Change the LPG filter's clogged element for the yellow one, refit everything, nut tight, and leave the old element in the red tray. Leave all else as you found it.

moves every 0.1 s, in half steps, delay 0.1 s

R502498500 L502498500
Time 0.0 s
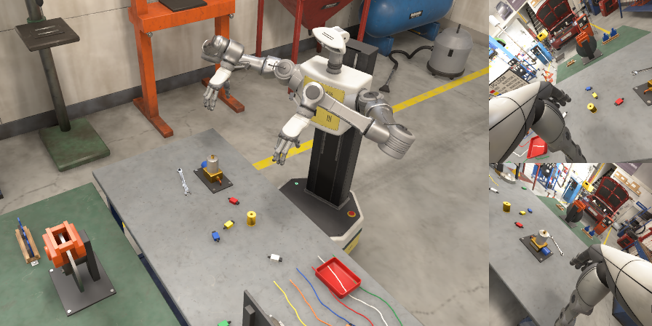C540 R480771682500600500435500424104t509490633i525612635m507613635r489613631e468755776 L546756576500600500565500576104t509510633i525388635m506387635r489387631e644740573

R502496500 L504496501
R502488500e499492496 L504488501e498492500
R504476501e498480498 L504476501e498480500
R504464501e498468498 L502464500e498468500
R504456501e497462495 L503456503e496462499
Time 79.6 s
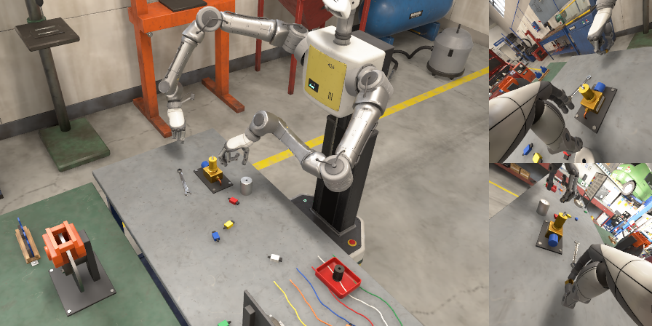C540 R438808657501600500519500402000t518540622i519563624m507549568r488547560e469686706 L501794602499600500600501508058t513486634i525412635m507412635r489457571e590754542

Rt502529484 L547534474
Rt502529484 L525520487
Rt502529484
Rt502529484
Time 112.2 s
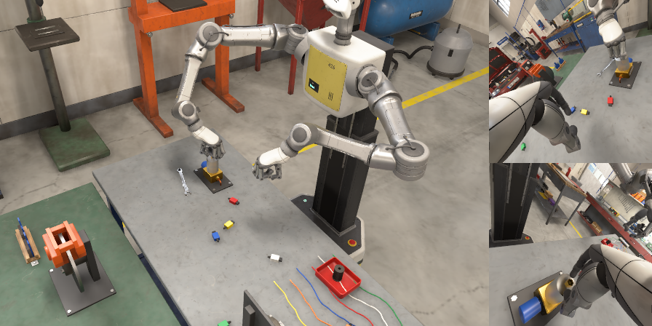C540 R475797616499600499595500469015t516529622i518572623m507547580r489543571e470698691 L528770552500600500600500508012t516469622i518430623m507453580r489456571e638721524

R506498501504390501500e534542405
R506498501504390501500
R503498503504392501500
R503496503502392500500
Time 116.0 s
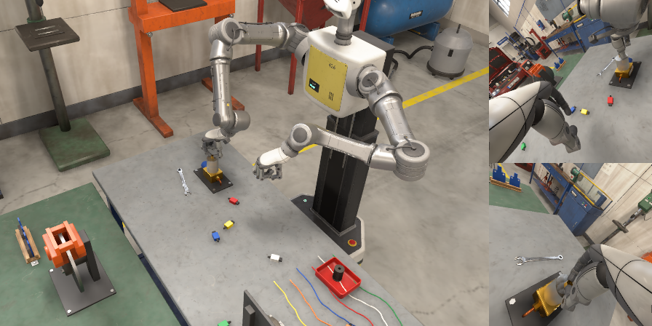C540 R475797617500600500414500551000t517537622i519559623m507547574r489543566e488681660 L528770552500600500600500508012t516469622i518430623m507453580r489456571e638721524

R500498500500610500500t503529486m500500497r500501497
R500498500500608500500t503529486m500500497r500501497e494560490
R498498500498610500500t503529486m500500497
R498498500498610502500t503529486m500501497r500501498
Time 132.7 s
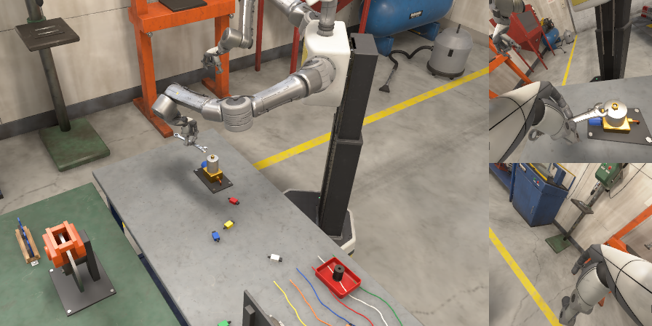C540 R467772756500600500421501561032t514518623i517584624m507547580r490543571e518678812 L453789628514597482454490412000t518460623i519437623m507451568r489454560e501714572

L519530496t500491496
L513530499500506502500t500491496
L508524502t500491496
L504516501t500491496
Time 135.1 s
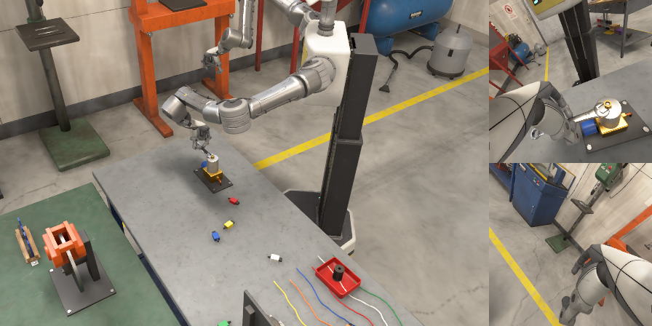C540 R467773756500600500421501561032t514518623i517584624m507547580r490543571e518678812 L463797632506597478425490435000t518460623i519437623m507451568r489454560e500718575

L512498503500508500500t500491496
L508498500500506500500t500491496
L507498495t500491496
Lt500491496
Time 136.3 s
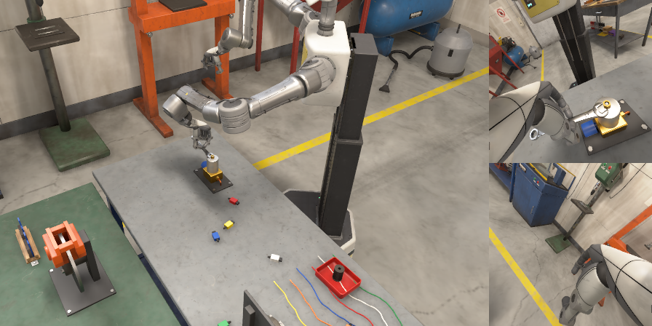C540 R467772756500600500421501561032t514518623i517584624m507547580r490543571e518678812 L463797632506597478423490437000t518460623i519437623m507451568r489454560e499719575

L488498491500480500500t500491497
L488498491500480502500t500491497
L486498489500476502500t500491497
L487498487500474500500t500491496
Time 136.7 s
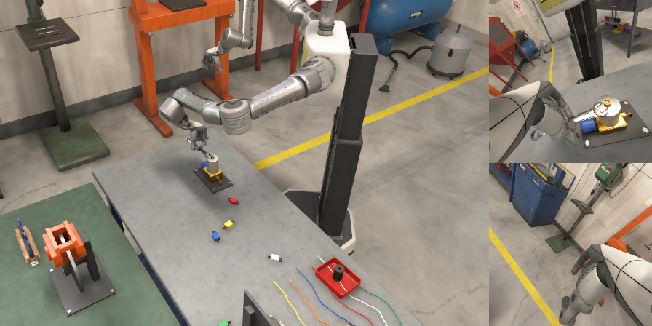C540 R467773756500600500421501561032t514518623i517584624m507547580r490543571e518678812 L460797630509597479433490426000t518460623i519437623m507451568r489454560e500719574

L487498485500472500500t500491496
L487498487500472502500t500493497i501506498e503494495
L492496492502482502500t500496498i501503499
L498496498t499497498i500502499m500501501r500500501
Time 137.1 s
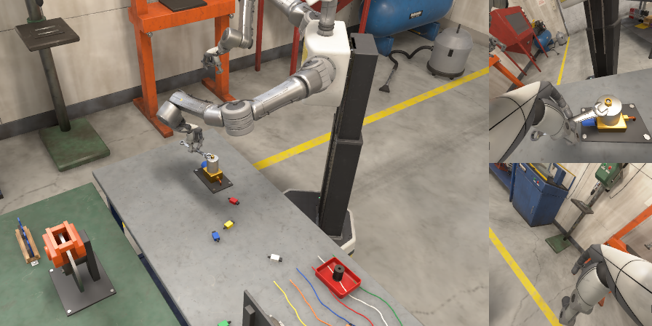C540 R467773755500600500421501561032t514518623i517584624m507547580r490543571e518678812 L457798627513597481449490415000t518460623i519437623m507451568r489454560e502718572

L502498500500500500500t499497498m500501502r500501502
Lt499497499i500503499
Lt500496499m500500502r500501502
Lt500497499
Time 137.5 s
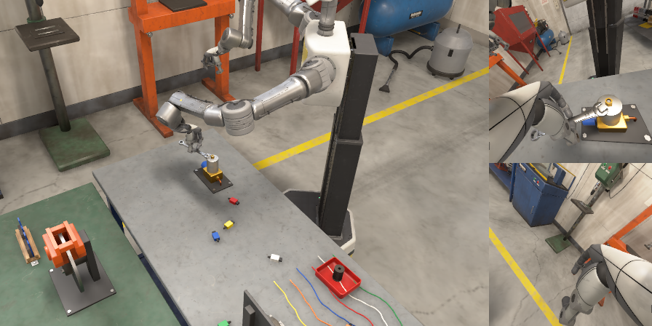C540 R467773756500600500421501561032t514518623i517584624m507547580r490543571e518678812 L457798627513597481450490414000t518460622i519437623m507452570r489455562e502718571

L506496499500502500500t500496499
L508496500500504500500t500497498
L509498498500504500500t500497498
L509498498t500497498
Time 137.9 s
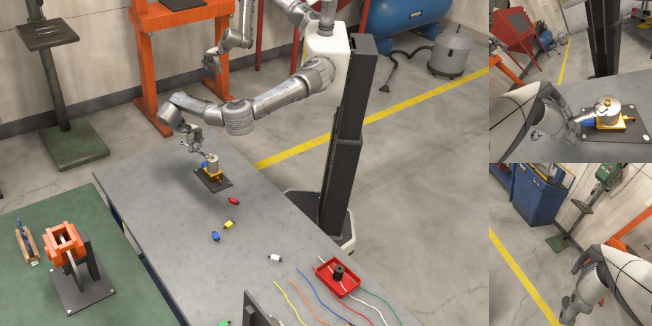C540 R467772756500600500421501561032t514518623i517584624m507547580r490543571e518678812 L457797627513597481448490415000t518460622i519437623m507452571r489455563e503718571

L508498500t499497499
L507498504t499497499
L508498508500502500500t499497499
L510498510500506500500t499497499
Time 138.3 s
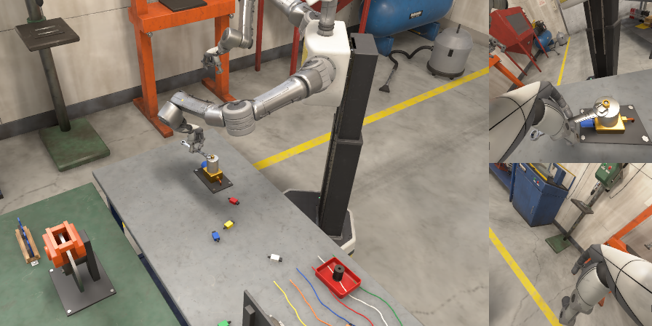C540 R467772756500600500421501561032t514518623i517584624m507547580r490543571e518678812 L459797627513597481448490415000t518460622i519437623m507452571r489455563e503717571

L513496513500516500500t499497499
L519496517500528500500t499496499
L520498519500532500500t499496499
L523498517500532500500t499496499
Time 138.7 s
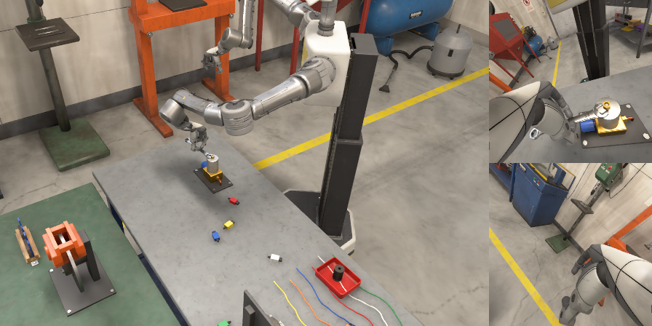C540 R467773756500600500421501561032t514518623i517584624m507547580r490543571e518678812 L461797630510597479436490424000t518461622i519437623m507452571r489455563e502718572

L522498513500530500500t499496499i501504498
L518498510500526500500t499495498i501505497
L513498507500516500500t499494498i501506497m500500499r500499499
L509498504500510500500t500495498i501505497m500500498r500499498
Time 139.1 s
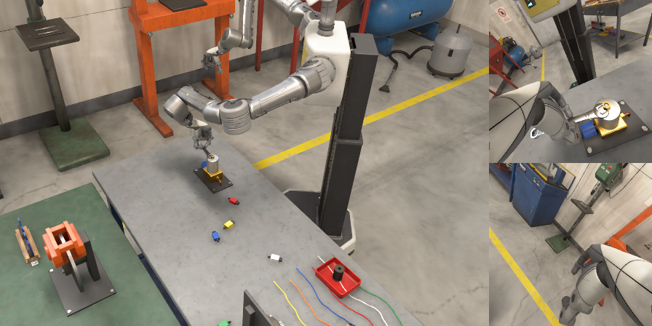C540 R467772756500600500421501561032t514518623i517584624m507547580r490543571e518678812 L464797632505597478422490438000t518461623i519437623m507452571r489455563e500719575

L508498500t499494498
L507498497500502500500t499493498i501506497m500499498
Lt499492497i501507496r500499499
Lt499493498i501507497
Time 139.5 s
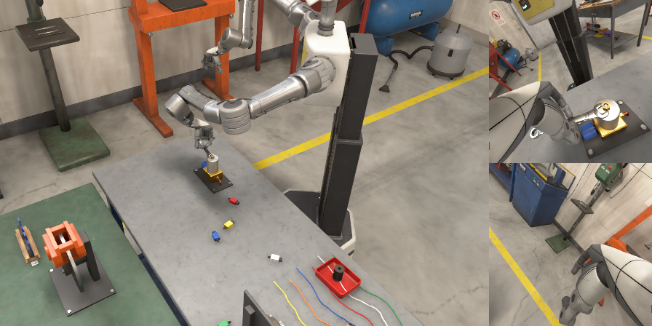C540 R467773756500600500421501561032t514518623i517584624m507547580r490543571e518678812 L465797632504597478420490441000t518460623i519437623m507451568r489454561e500719575

L504498499500500500500t500492497
Lt500492497i502508496
Lt500492497
L504498501500504500500t500492497
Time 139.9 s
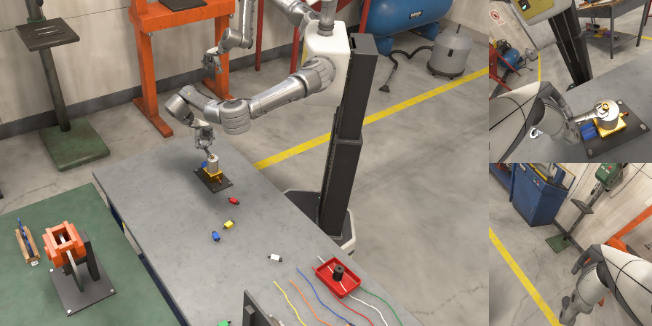C540 R467773756500600500421501561032t514518623i517584624m507547580r490543571e518678812 L465797632504597478420490441000t518460623i519437623m507451568r489453560e500719575

L506498499500510500500t500492497
L508498500500510500500t500492497
L509498498500506500500t500493497i501507496
L507498495500500500500t500492497i501508496e500494500
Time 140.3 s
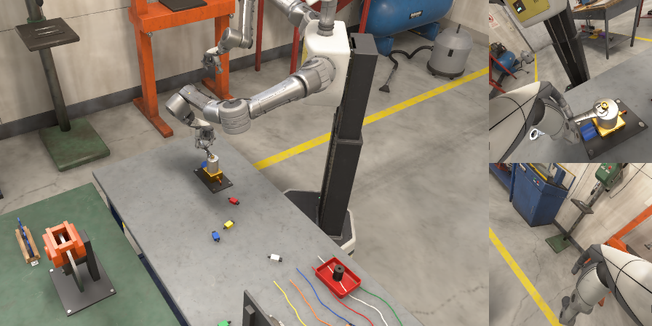C540 R467773756500600500421501561032t514518623i517584624m507547580r490543571e518678812 L466797632503597477417490446000t518460623i520437623m507451568r489453560e499719575

L504498493500494500500t500492497
L502496492500490500500t500492497
L502498492500490500500t500492497
L506498493500496500500t500492497
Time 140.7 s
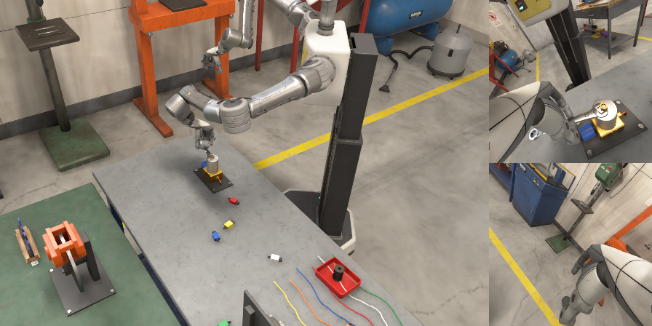C540 R467773756500600500421501561032t514518623i517584624m507547580r490543571e517678812 L466797631504597477419490442000t518460623i519437623m507451568r489453560e500718574

L509498496500502500500t500493498i501507497
L511498498500506500500t499496499i500504498
L511498498500506500500t499497499i500503498m500501501r500501501
L509498498500504500500t500496498i501504497
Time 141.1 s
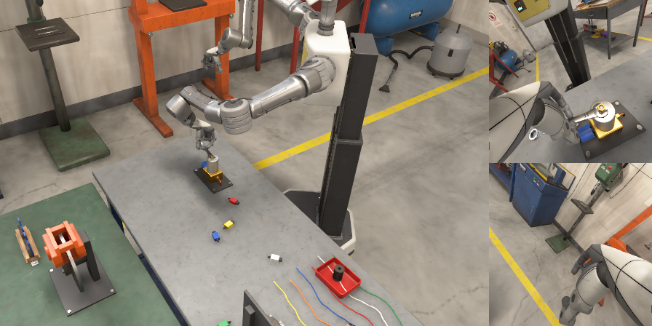C540 R467773756500600500421501561032t514518623i517584624m507547580r490543571e517678812 L467797630504597477418490444000t518461623i519437623m507451568r489453560e501718574

Lt500494498i501505497
Lt500493497
Lt500491497i501505498m500499499r500500499
L504498501500502500500t500489496i501507497
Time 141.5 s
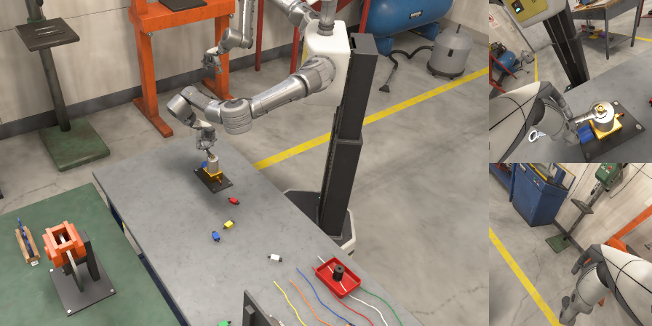C540 R467773756500600500421501561032t514518623i517584624m507547580r490543571e517678812 L467797630503597477417490445000t518462623i519438622m507452569r489454561e501718573

L508498502500506500500t501486494i502510495
L511498505500512500500t501485494i502511495
L515498505500520500500t501484493i502512494r500499500
L519498506500524500500t501484493
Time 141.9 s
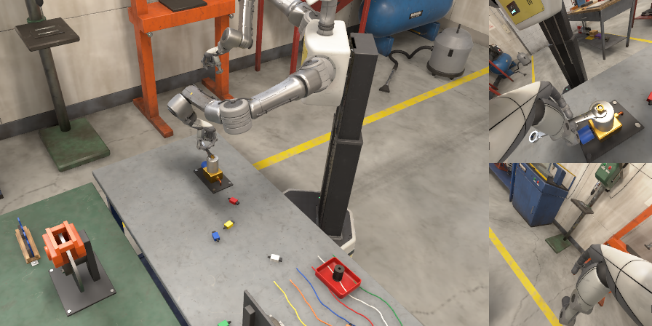C540 R467773756500600500421501561032t514518623i517584624m507547580r490543571e517678812 L468797631502597477414490450001t518462623i519438622m507451568r489454560e500718574

L521498507500526500500t501484493
L521498507500526500500t501484493
L521498505500526500500t501484493
L521498505500526500500t501484493
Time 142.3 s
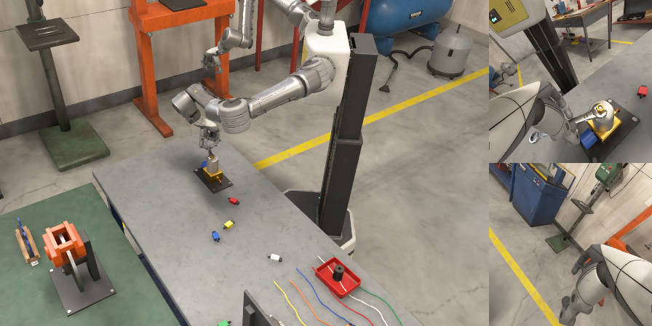C540 R467773756500600500421501561032t514518623i517584624m507547580r490543571e517678812 L471797632497597477406490467001t517462623i519439622m507451568r489453560e499718575

L522498503500526500500t501484493i502511495
L522498503500526498500t501483493
L520498502500522498500t501483493i502510495e492498510
L516498502500516500500t501483493
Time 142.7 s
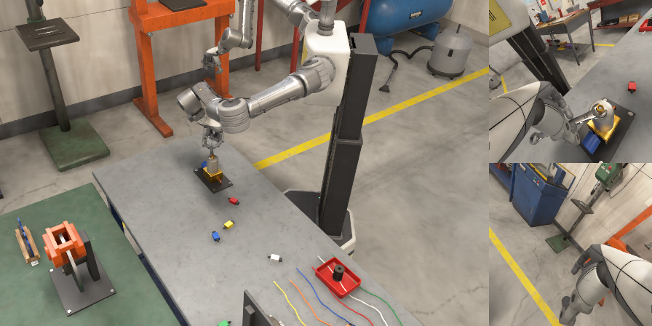C540 R467773756500600500421501561032t514518623i517584624m507547580r490543571e517678812 L474797632494597478402490484001t517463624i519440623m507451568r489453560e499719576

L512498503t502483493
L510498502t502483493
L508498502500502498500t502483493
Lt502483493
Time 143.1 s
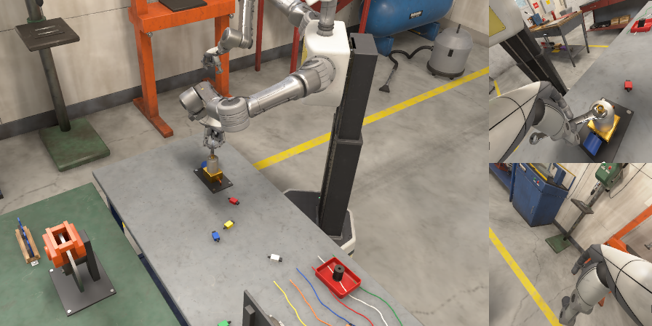C540 R467773755500600500421501561032t514518623i517584624m507547580r490543571e518678812 L475797632492597479401490489001t517463624i519440623m507451568r489453560e498718576

Lt502483493
L506498501500498500500t502483493
L502498500500492500500t502483493
L498498502500486500500t502483493
L496498501500484500500t502482492
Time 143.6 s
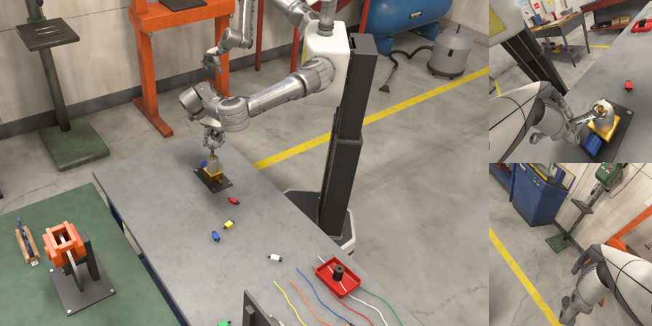C540 R467773756500600500421501561032t514518623i517584624m507547580r490543571e518678812 L475797632493597479401490487001t517463624i519440623m507451568r489453560e498718576

L494498501500484500500t502482492
L493498503500486500500t502482492
L495498503500490500500t502482492
L499498506500498500500t502482492
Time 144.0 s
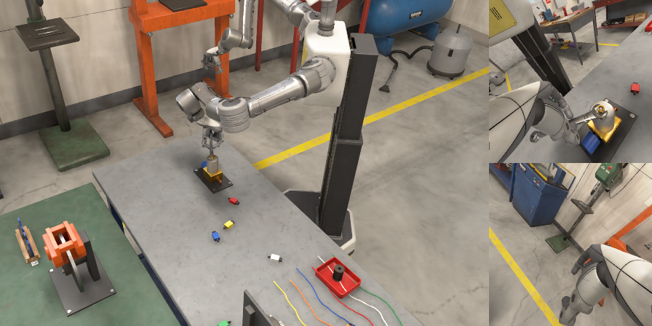C540 R467773756500600500421501561032t514518623i517584624m507547580r490543571e518678812 L473797632495597478403490477001t517462624i519439623m507451568r489453560e499718576

L502498509500502500500t502482492
L504498509500504500500t502483492
L504498509500504500500t502483492
L503498507t502483492
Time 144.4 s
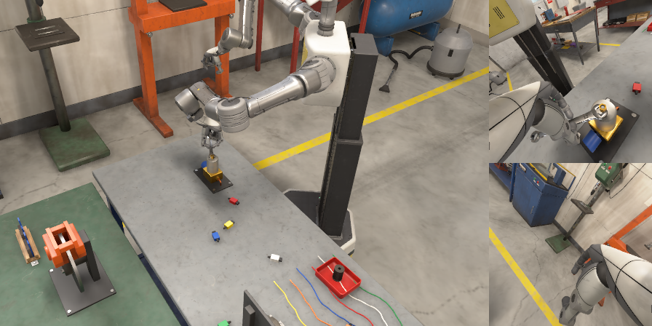C540 R467773756500600500421501561032t514518623i517584624m507547580r490543571e518678812 L473797633496597478403491477001t517462624i519439623m507451568r489453560e498718577

L499496506500498502500t502483492
Lt502482492
Lt502483492
L504498501500498500500t502483492
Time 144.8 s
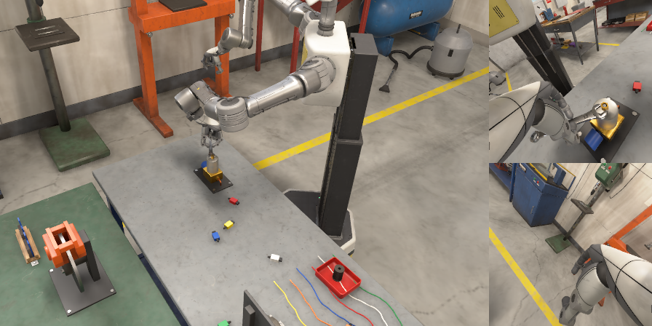C540 R467773756500600500421501561032t514518623i517584624m507547580r490543571e518678812 L472797634495597478403490477001t518462623i519439623m507451568r489453560e497719578

Lt502483492
L502498502t502485494i502510495
L497498512t500490497i501507497
L494494519t499503502i499496503m500502512r500504511
